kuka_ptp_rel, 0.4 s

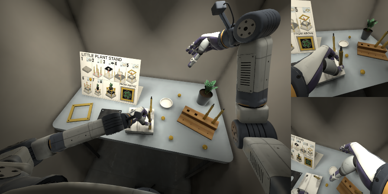R joints 57 12 -16 100 41 -101 46, 620 -81 1212, 0 53 -85, 100 0 0, 96, tips 15 -12 123, 21 106 124, 4 106 125, -13 107 122, -28 104 102. L joints 20 45 -52 129 16 -55 89, 442 55 935, 7 -62 -78, -99 -10 0, 2, tips 15 -34 124, 16 -58 125, 7 -44 66, -10 -40 59, -20 -38 56. Torso joints 770. Base. Camera 127 15 1480, 65 13 -75, 19 -98 0

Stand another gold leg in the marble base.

R: PTP_REL {A1 0.00, A2 0.02, A3 0.03, A4 -0.06, A5 0.03, A6 0.03, A7 -0.05}
L: PTP_REL {A1 0.01, A2 -1.45, A3 0.02, A4 0.61, A5 -1.90, A6 -3.84, A7 0.96}
L: GRIP(0.0)
